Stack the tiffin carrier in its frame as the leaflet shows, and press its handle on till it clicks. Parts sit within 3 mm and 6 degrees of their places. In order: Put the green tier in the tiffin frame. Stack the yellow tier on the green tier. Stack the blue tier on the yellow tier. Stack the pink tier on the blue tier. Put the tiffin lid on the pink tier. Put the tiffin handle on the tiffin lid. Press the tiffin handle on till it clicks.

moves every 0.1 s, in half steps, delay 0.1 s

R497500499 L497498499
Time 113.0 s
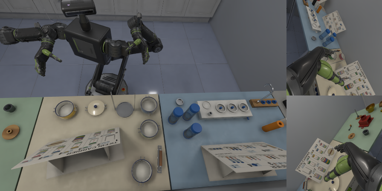C561 R380660381566523428425518436096t515488623i521606624m504606625r487607622l472604602e296665438 L495651398461517410411469533096t515512623i521394624m504394625r487393622l472396602e533694471

R496496498 L497494499
R496488498e500490500 L496486498e500488500
R497478499e500478500 L496476498e500478500
R497468499e500466500 L496468498e500468500
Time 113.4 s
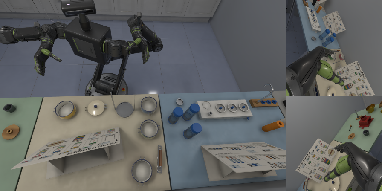C561 R380658381566523428425518436096t515488623i521606624m504606625r487607622l472604602e296664438 L495649398461517410411469533096t515512623i521394624m504394625r487393622l472396602e533693471

R497460499e500460500 L496458498e500460500
R496450498e500454500 L496448498e502450499
R496448498e500452500 L497446499e502448499
R497450499e500452500 L497450499e502452499
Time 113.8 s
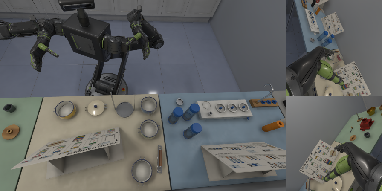C561 R380648381566523428425518436096t515488623i521606624m504606625r487607622l472604602e296656439 L495640398461517410411469533096t515512623i521394624m504394625r487393622l472396602e533684471

R497452499e500454500 L497452499e500454500
R497454499e500456500 L496454498e500454500
R497458499e500458500 L496456498e500458500
R496460498e500460500 L497458499e500460500
